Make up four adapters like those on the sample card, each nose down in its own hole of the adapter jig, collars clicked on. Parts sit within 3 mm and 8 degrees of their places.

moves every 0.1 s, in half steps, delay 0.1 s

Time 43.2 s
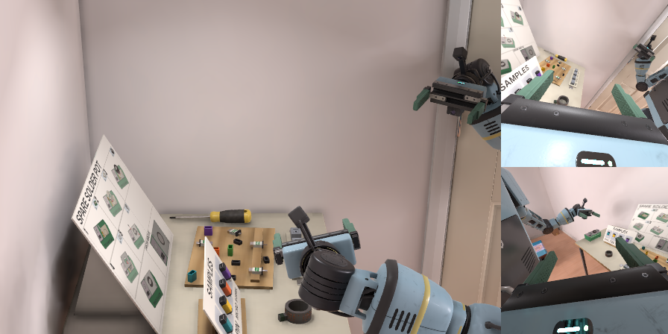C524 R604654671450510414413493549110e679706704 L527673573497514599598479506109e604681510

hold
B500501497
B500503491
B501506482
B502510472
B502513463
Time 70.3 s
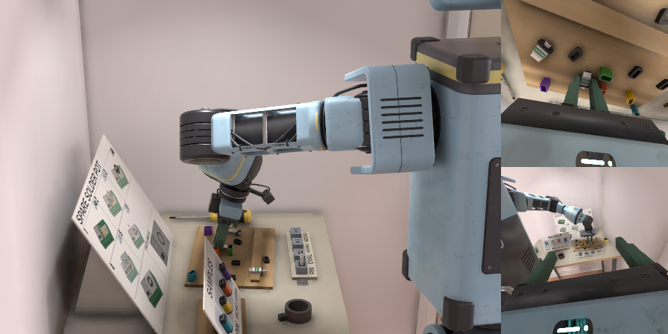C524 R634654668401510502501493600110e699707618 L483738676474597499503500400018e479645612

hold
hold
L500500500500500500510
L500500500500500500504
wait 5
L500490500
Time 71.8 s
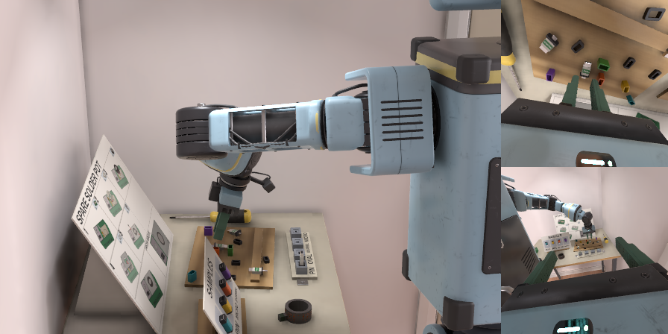C524 R634654668401510502501493600110e699707618 L483730676474597499503500400022e478642610

L498514500
hold
L500500500
hold
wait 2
L500506500500502500500
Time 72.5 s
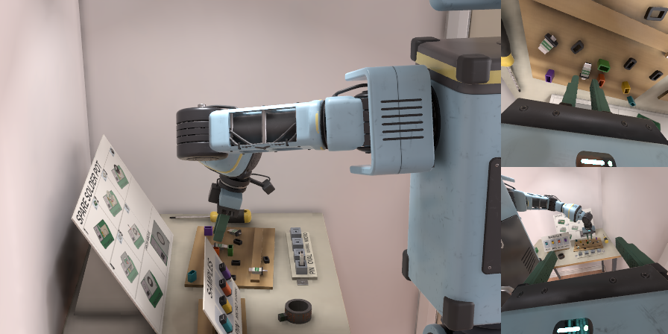C524 R634654668401510502501493600110e699707618 L483731676474597499503500400022e478643610

L502512500500504500500
L502518500500504500500
L500524500
L500524498
L500518500
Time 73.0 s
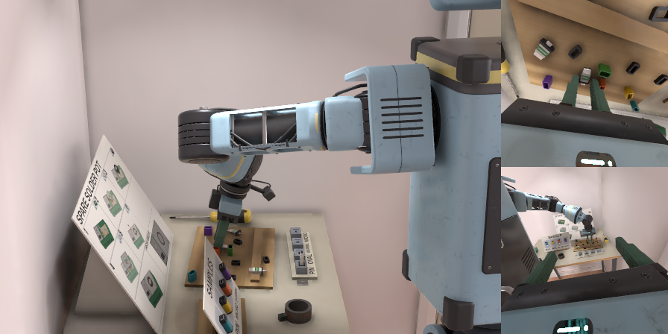C524 R634654668401510502501493600110e699707618 L483736676474597500500500400022e479644611

hold
L500502500
L500500500500500500485
hold
hold
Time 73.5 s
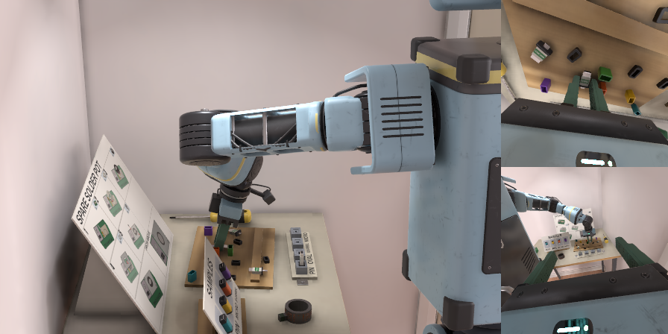C524 R634654668401510502501493600110e699707618 L483738676474597500500500400018e479646612

hold
hold
hold
L500500500500500500510
L500500500500500500504
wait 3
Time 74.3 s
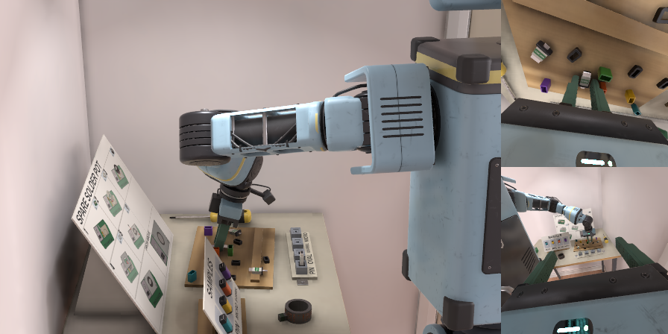C524 R634654668401510502501493600110e699707618 L483738676474597500500500400022e479646612

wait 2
L500490500
L500478500
L500462500
L500456500500500500503
L500478500
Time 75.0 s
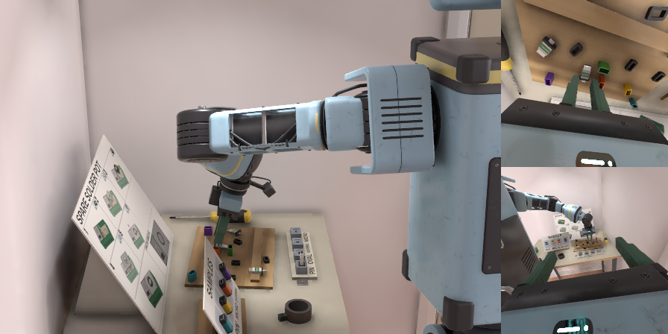C524 R634654668401510502501493600110e699707618 L483731676474597500500500400023e478644610

L500508500e501496504
L500514500
hold
hold
hold
hold
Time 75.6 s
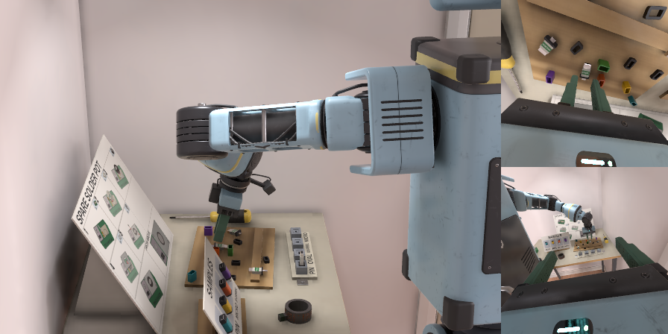C524 R634654668401510502501493600110e699706617 L483731676474597500500500400025e478642610

L498508500
L498514500
L500520500
L500522500
L500522500
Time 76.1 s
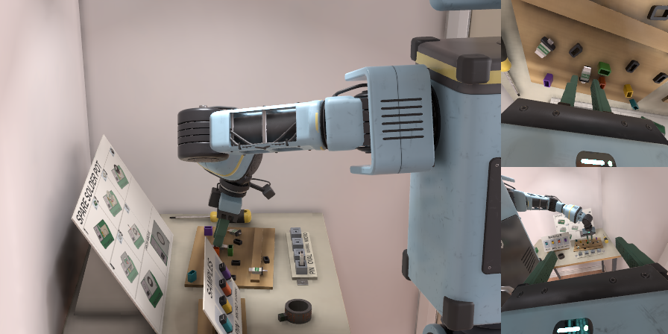C524 R634654668401510502501493600110e699706617 L483736676474597500501500400025e479644611

L500518500
hold
L500502500
L500500500500500500482
hold
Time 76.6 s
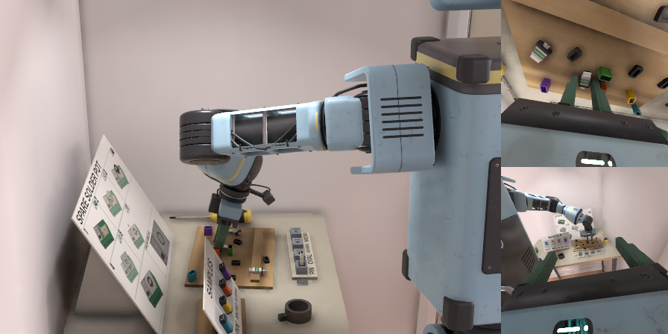C524 R634654668401510502501493600110e699706617 L483738676474597500501500400025e479645612

hold
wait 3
L500500500500500500510
L500500500500500500507
hold
hold
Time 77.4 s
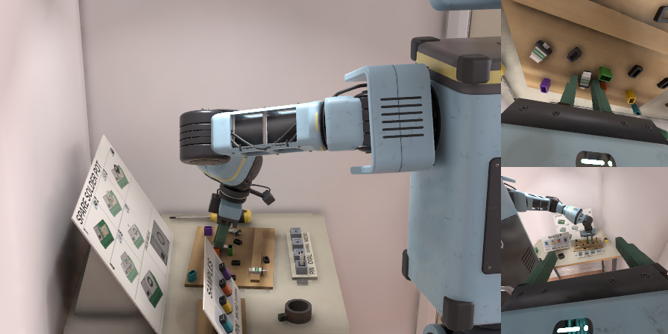C524 R634654668401510502501493600110e699706617 L483738676474597500500500400025e479645612

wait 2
L500490500
L500478500
L500460500
L500454500
L500478500
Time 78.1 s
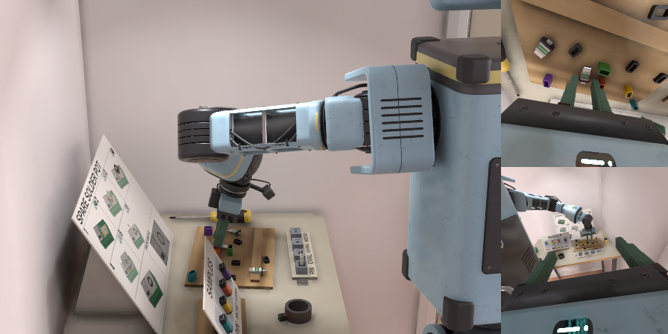C524 R634654668401510502501493600110e699706617 L483732676474597500500500400025e478642610

L500508500
L500514500
L500506502
hold
hold
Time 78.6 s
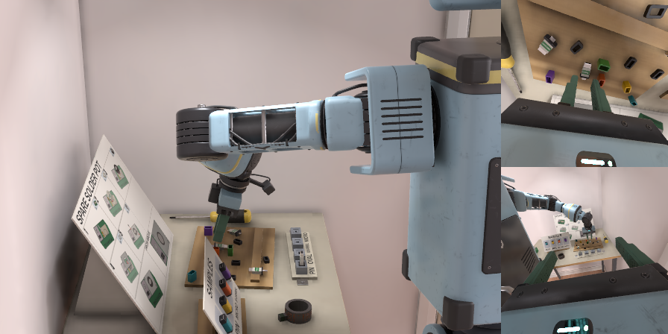C524 R634654668401510502501493600110e699706617 L482732676474597500501500400025e478643610

hold
L500506500
L500514500
L500522500
L500524500
L500520500
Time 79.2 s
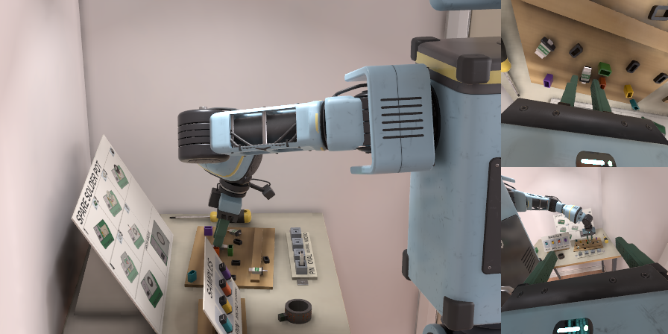C524 R634654668401510502501493600110e699706617 L483735676474597499500499400025e479644611

L500516500502500500500
hold
L500502500
hold
L500500500500500500482
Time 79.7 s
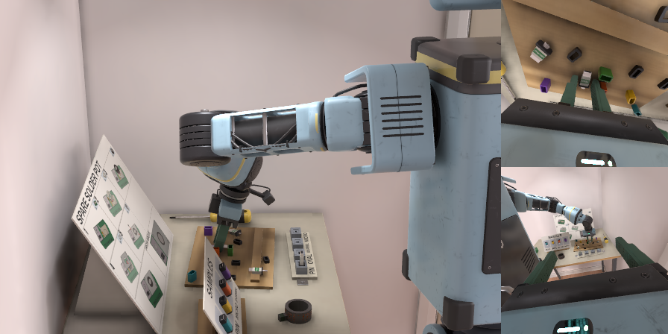C524 R634654668401510502501493600110e699706617 L483738676474597500501500400025e479646612

L500500500
hold
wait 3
L500500500500500500510
L500500500500500500507
hold
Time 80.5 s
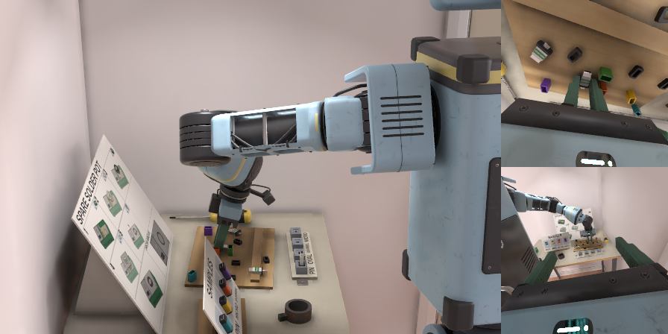C524 R634654668401510502501493600110e699706617 L483738676474597500501500400018e479646612

hold
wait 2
L500490500
L500478500e494484497
L500460500
L500454500
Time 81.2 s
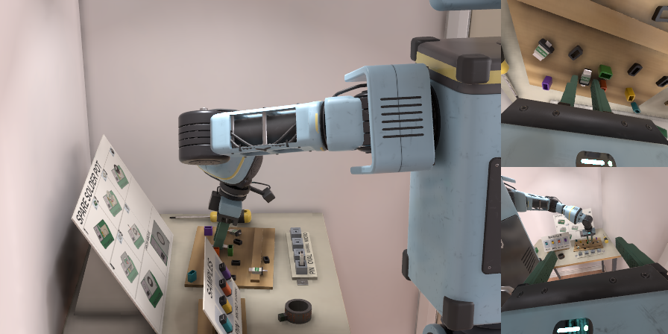C524 R634654668401510502501493600110e699707617 L483736676474597500501500400025e479644611

L500478500
L500508500
L500514500
L500506502
hold
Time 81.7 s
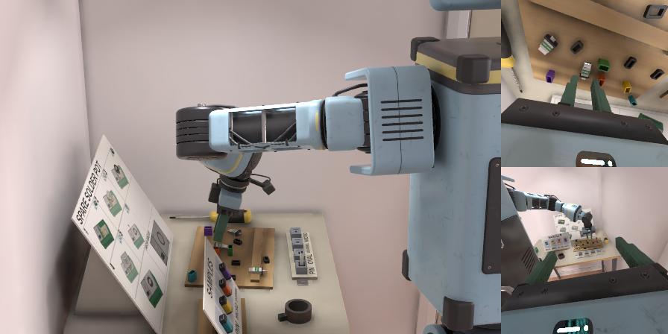C524 R634654668401510502501494600110e699707618 L483732676474597500501500400025e478643610

hold
hold
L500506500
L500512500498502500500
L500520500
L500524500500502500500
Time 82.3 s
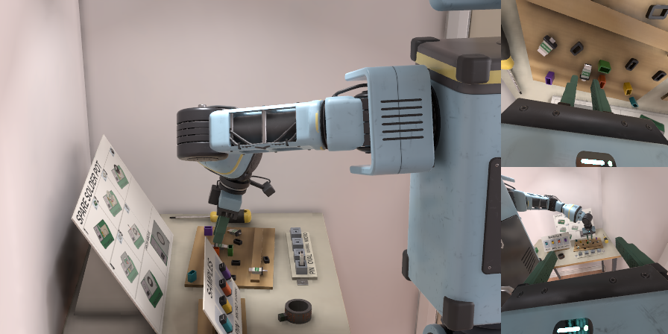C524 R634654668401510502501493600110e699707618 L483734676474597500500499400025e479644611

L500522500
L500516500
L500508500
hold
hold
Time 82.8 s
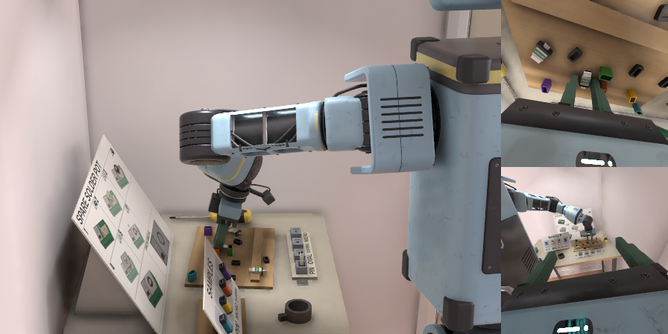C524 R634654668401510502501493600110e699707618 L483738676474597500499500400025e479645612

L500500500500500500482
hold
hold
hold
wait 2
L500500500500500500510
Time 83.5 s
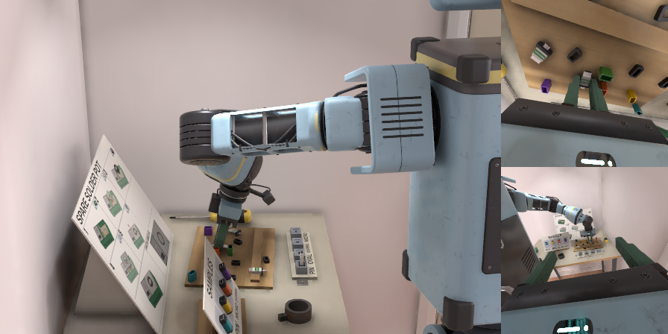C524 R634654668401510502501493600110e699707618 L483738676474597500499500400018e479645612

L500500500500500500507
hold
hold
hold
hold
L500490500
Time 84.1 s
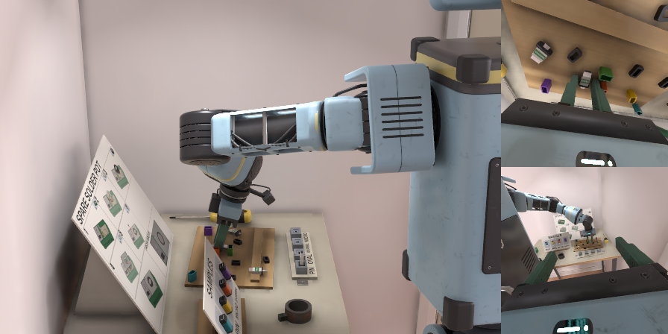C524 R634654668401510502501493600110e699707618 L483738676474597500499500400025e479645612

L500478500
L500462500
L502456500
L500478500
L500506500
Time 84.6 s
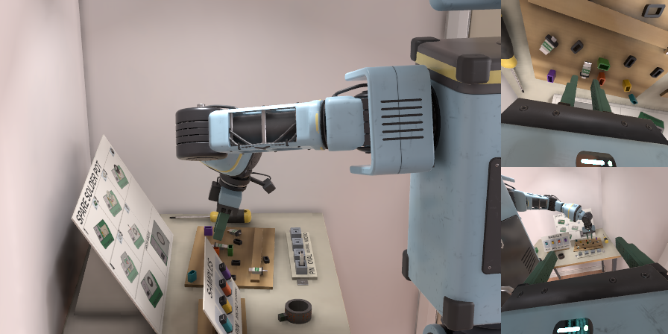C524 R634654668401510502501493600110e699707618 L483730676474597500499500400025e478642610

L500514500
hold
hold
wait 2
L500506500502502500500
L500512500502504500500
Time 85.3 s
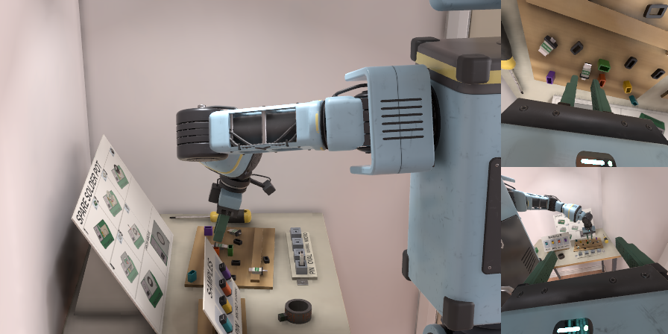C524 R634654668401510502501493600110e699707618 L483732677474597500499500400025e478643610

L498520498
L500524500e505504509
L500522500
L500514502
L500510500
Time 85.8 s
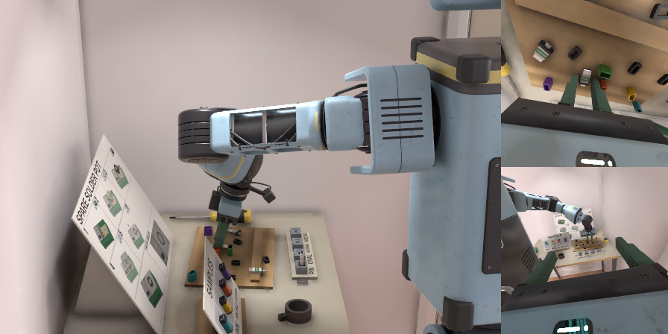C524 R634654668401510502501493600110e699706618 L483736677474597501497501400025e479644611

hold
L500500500
L500500500500500500482
hold
hold
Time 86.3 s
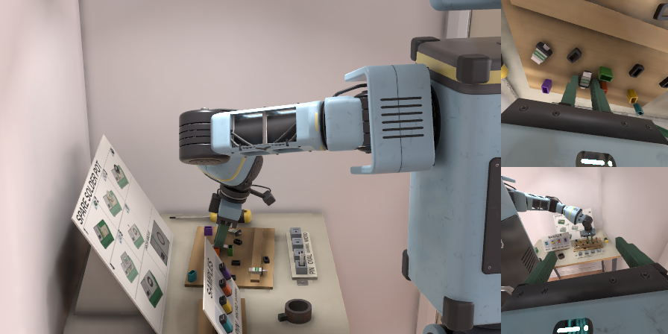C524 R634654668401510502501493600110e699706617 L483738676474597501497500400019e479645612

hold
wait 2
L500500500500500500510
L500500500500500500507
hold
hold
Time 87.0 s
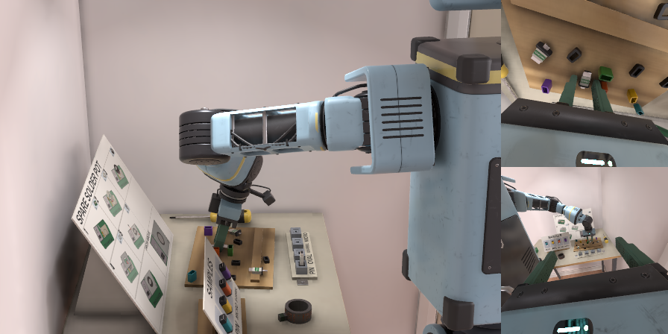C524 R634654668401510502501493600110e699706617 L483738676474597501497500400026e479645612

hold
hold
L500490500
L500478500
L500462500
L500456498
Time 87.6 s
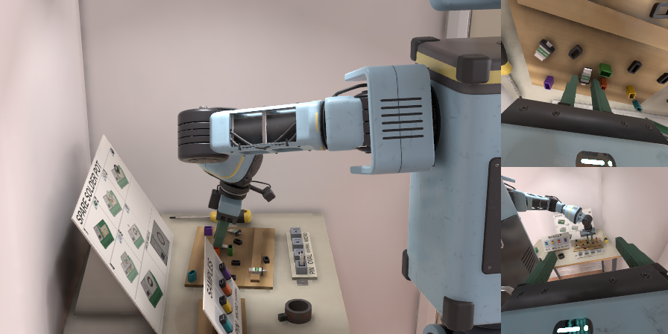C524 R634654668401510502501493600110e699707617 L483733676474597501497500400025e478643610

L500478500
L500506500
L500514500
hold
hold
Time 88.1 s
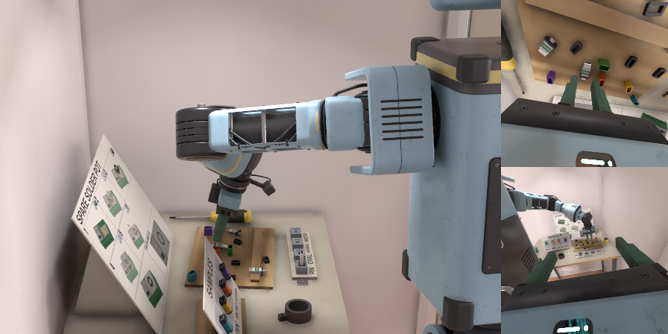C524 R634654668401510502501493600110e699707617 L483732676474597501497500400025e478643610

hold
hold
L500508500498502500500
L500514500
L500520500
L500522500
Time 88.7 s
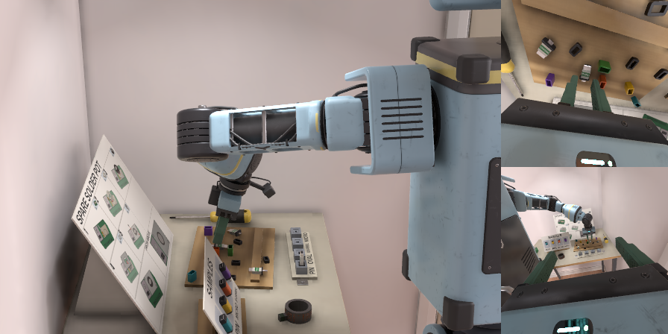C524 R634654668401510502501493600110e699706617 L483734677474597500497499400025e479644611

L500522500
L500516500
L500508500
hold
hold
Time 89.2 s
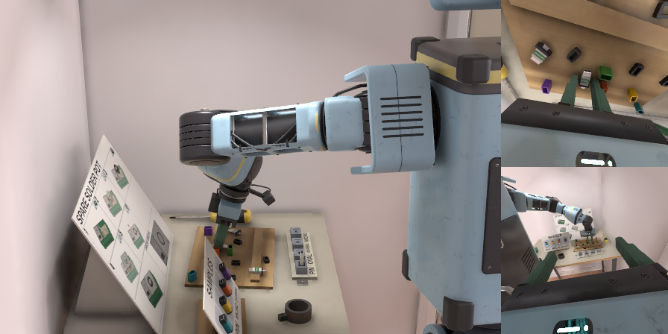C524 R634654668401510502501493600110e699706617 L483738676474597500497500400025e479646612

L500500500500500500482
hold
hold
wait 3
L500500500500500500510
L500500500500500500507
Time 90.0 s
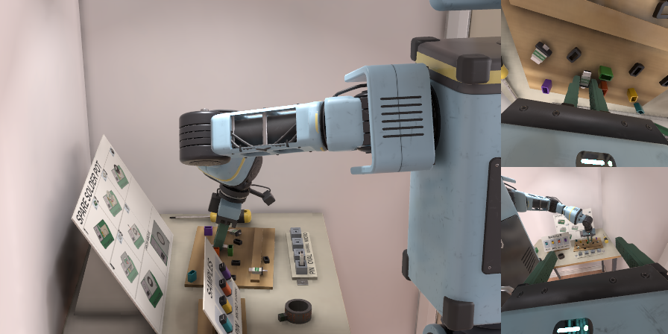C524 R634654668401510502501493600110e699706617 L483738676474597500497500400018e479646612

hold
hold
hold
hold
L500500500500500500484
hold
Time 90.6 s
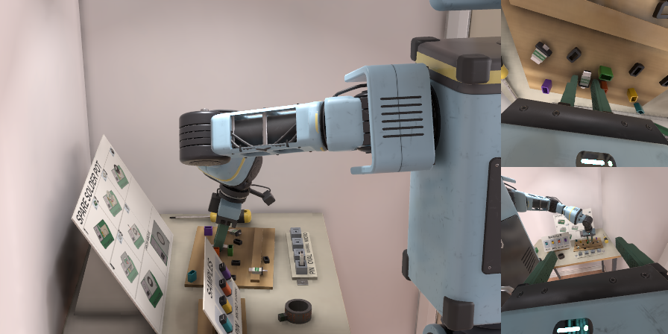C524 R634654668401510502501493600110e699706617 L483738676474597500497499400020e479646612

hold
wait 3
L500490500
L500478502500502500500
L495466503500508500500
L489460504500516500500e490474486
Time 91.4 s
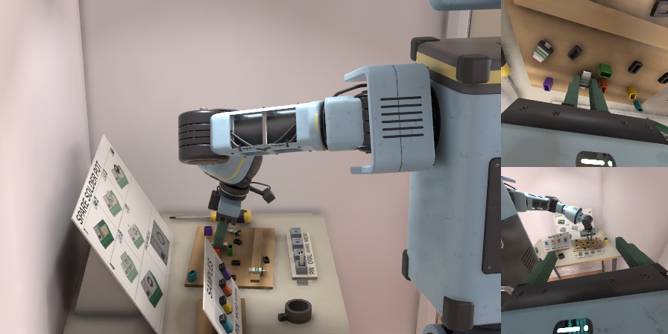C524 R634654668401510502501493600110e699706617 L482735677474597501495500400018e478644610

L483468507500526500500
L480484509500532500500
L474498508500534500500
L476506510500534500500
L481518507500530500500
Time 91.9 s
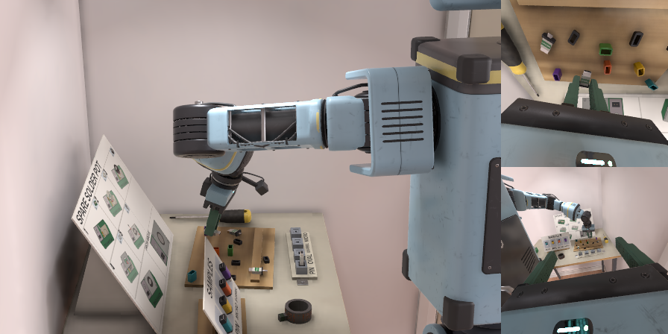C524 R634654668401510502501494600110e699706617 L478729679475597507471500404018e477640607

L483526505502524500500
L489528502502516500500
L496524501
L500518502
L500514500
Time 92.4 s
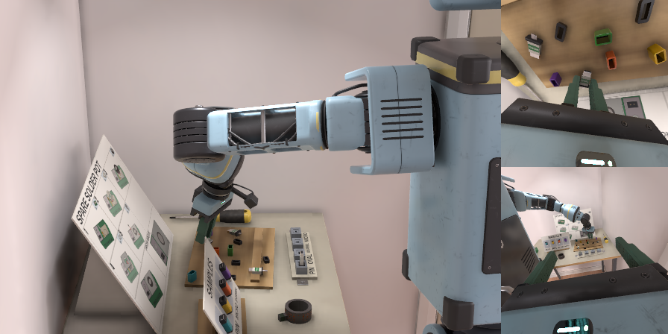C524 R634654668401510502501493600110e699706617 L474735680477596512454500411018e477642607

L500510498
L500506500
hold
hold
L500500500
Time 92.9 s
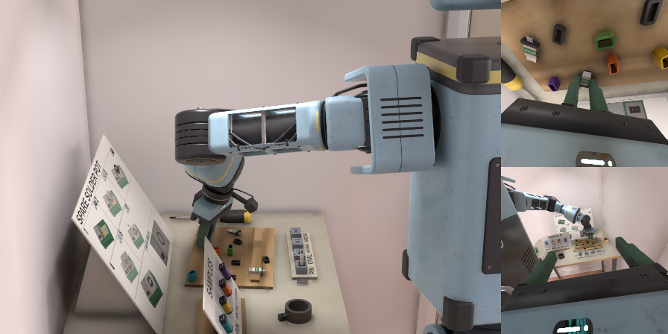C524 R634654668401510502501493600110e699706617 L474738680477596512454500411018e478644608

hold
L500500500500500500510
L500500500500500500508
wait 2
L500498500
L500490500
L500478500500500502500
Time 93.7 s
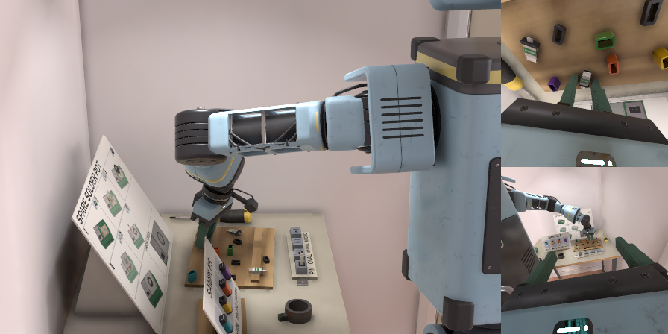C524 R634654668401510502501493600110e699706617 L474737680477596512454500411026e478643608

L502466500503500509500
L502462498509500518500
L503472496512500524500
L503484496515500531503
L502494498517500533500e502504502
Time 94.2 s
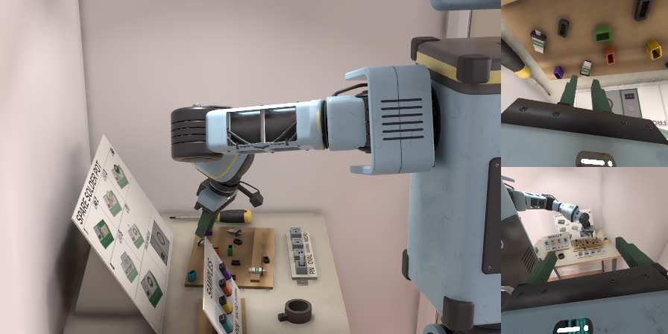C524 R634654668401510502501493600110e699706617 L474730679465592518454500411026e476641605

L502500498517500531500
L504504501515502529500
L504508499512502524500
L502506500509500516500
L502508498505500509500
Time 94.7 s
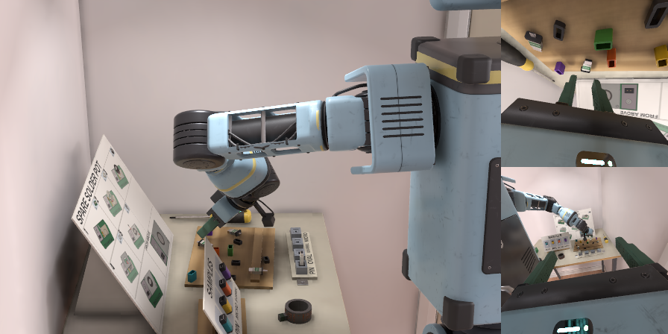C524 R634654668401510502501494600110e699706617 L475730679441574531454500411029e478645606

L500506500501500504500
hold
hold
hold
hold
L500508498500500500496
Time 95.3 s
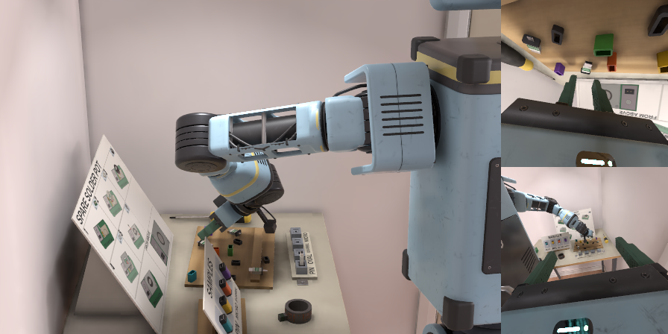C524 R634654668401510502501493600110e699706617 L475731679439572532454500411029e478646607

L500516498
L502520500500498500500
L500522502
L500520500
L500516498
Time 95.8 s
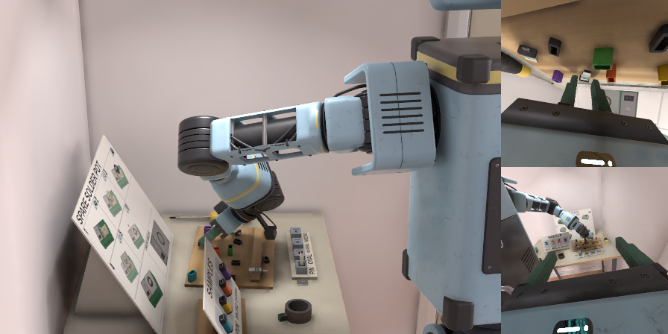C524 R634654668401510502501493600110e699706617 L475735679438572531454500411025e479648608

L500510500
hold
hold
L502498500500500500482
hold
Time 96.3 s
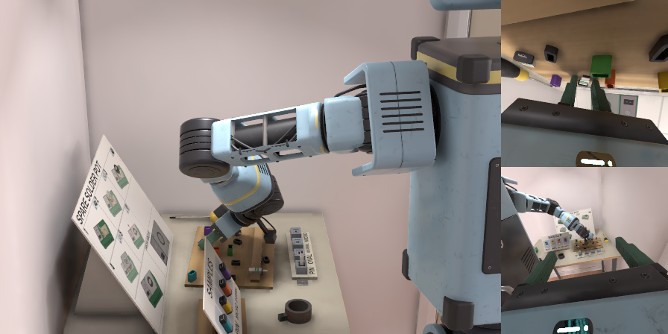C524 R634654668401510502501493600110e699706617 L475737679438572532454500411025e480649609

L500500500
hold
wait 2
L500490500
L500478500500502502500
L506468499493508503500
